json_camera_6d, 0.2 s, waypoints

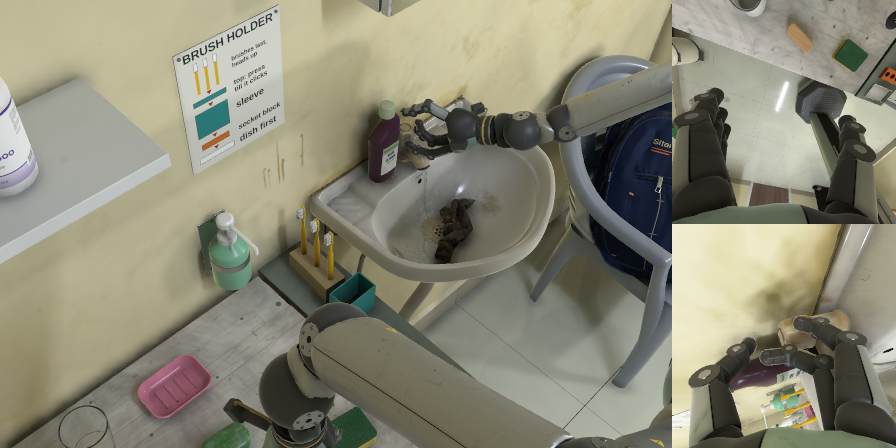R 163 -200 1609, -87 -8 48, 28 73 62, 8, tips 0 -42 145, 23 19 145, 0 -16 121, -23 22 146. L -42 320 943, -1 66 75, 53 -63 57, 126, tips 0 76 145, 23 -74 147, 0 -74 147, -23 -74 147. Base. Camera 1259, 1 -66 -75
{"right": {"position": [0.163, -0.200, 1.609], "rotation": [0.401, -0.679, 0.615, 0.281, 0.730, 0.623], "gripper": 0.008, "thumb": [0.000, -0.042, 0.145], "index": [0.023, 0.019, 0.145], "middle": [0.000, -0.016, 0.121], "ring": [-0.023, 0.022, 0.146]}, "left": {"position": [-0.042, 0.320, 0.943], "rotation": [-0.850, -0.403, 0.339, 0.526, -0.634, 0.567], "gripper": 0.126, "thumb": [0.000, 0.076, 0.145], "index": [0.023, -0.074, 0.147], "middle": [0.000, -0.074, 0.147], "ring": [-0.023, -0.074, 0.147]}, "base": [0.000, 0.000, 0.000]}

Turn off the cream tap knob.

{"right": {"position": [0.154, -0.204, 1.609], "rotation": [0.391, -0.686, 0.613, 0.262, 0.722, 0.640], "gripper": 0.009, "thumb": [0.000, -0.042, 0.145], "index": [0.023, 0.016, 0.147], "middle": [0.000, -0.016, 0.122], "ring": [-0.023, 0.019, 0.144]}, "left": {"position": [-0.044, 0.320, 0.944], "rotation": [-0.850, -0.402, 0.339, 0.526, -0.634, 0.567], "gripper": 0.126, "thumb": [0.000, 0.076, 0.145], "index": [0.023, -0.074, 0.147], "middle": [0.000, -0.074, 0.147], "ring": [-0.023, -0.074, 0.147]}, "base": [0.000, 0.000, 0.000]}
